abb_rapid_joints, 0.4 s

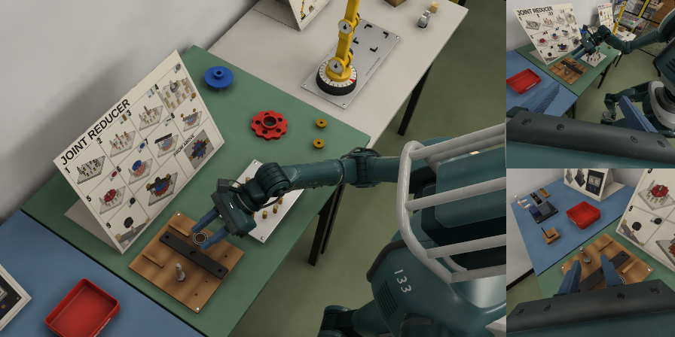R joints 27 29 -31 115 -141 65 4, 522 -80 122, 62 52 -59, 65 -76 0, 36. L joints 23 61 12 114 -57 93 -42, 368 266 321, 13 -85 -51, -99 -13 -4, 110. Torso joints 380. Base. Camera 303 569 1363, 10 -57 -82, -97 -24 4
T_ROB_R: MoveAbsJ [26.9,28.5,-31.5,114.6,-140.8,64.6,3.9], vmax, fine, tool0;
T_ROB_R: g_MoveTo 36.4;
T_ROB_L: MoveAbsJ [23.0,60.6,12.2,113.6,-56.9,92.9,-41.9], vmax, fine, tool0;
T_ROB_L: g_MoveTo 110.0;
Set_torso [380.3];
Set_base [0.0,0.0,0.0];

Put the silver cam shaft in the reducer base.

T_ROB_R: MoveAbsJ [35.3,19.8,-37.2,100.6,-139.2,61.7,-2.3], vmax, fine, tool0;
Set_base [-0.1,0.1,0.0];
